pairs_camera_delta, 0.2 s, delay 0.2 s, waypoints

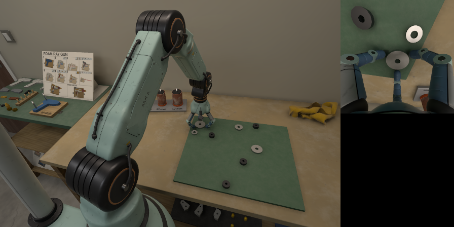R 150 53 956, 9 78 62, -81 -30 50, 59, tips 0 -37 139, 32 19 139, -32 19 139. Base. Camera 664, -9 -78 -62

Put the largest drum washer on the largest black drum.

position x=+0 y=+6 z=+5 rotation rx=+0.3 ry=+0.0 rz=-0.1 grip=-29 thumb thumb_x=+0 thumb_y=+15 thumb_z=-7 index index_x=-18 index_y=-11 index_z=-9 middle middle_x=+19 middle_y=-11 middle_z=-9 | base forward=+0 left=+0 turn_left=+0.0
